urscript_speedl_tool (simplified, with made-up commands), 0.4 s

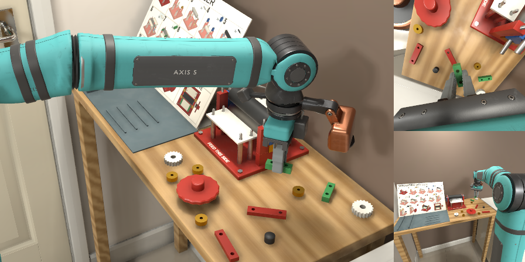R 162 722 927, 1 100 -1, 37 0 93, 15. Base. Camera 837, 0 57 82, 100 0 0

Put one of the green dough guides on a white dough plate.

speedl(in_tool([0.109, 0.159, -0.149, 0.00, 0.01, -1.08]), a=5)
rq_move(240)
set_base([0.000, 0.000, 0.000])
